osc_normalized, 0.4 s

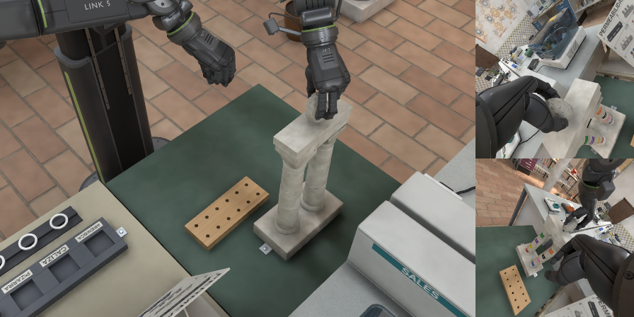R 482 -103 401, 1 0 -100, 91 41 0, 6, tips 13 26 104, 13 53 105, 5 37 62, -8 34 56, -18 33 50. L 664 -32 396, 0 1 -100, -86 51 1, 34, tips 13 -14 104, 20 -60 105, 5 -60 105, -9 -36 47, -18 -35 42. Base. Camera 998 -637 1067, -42 48 -77, 76 66 0

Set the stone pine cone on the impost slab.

[0.000, 0.000, 0.000, 0.000, 0.000, 0.000, 0.83, 0.000, 0.000, 0.000, 0.000, 0.000, 0.000, 0.000, 0.000, 0.000, 0.000, 0.000, 0.000, 0.000, 0.000, 0.000, 0.001, -0.008, -0.054, 0.000, 0.000, 0.000, 0.53, 0.000, 0.000, 0.000, 0.000, 0.000, 0.000, 0.000, 0.000, 0.000, 0.000, 0.000, 0.000, 0.000, 0.000, 0.000, 0.000, 0.000, 0.000]
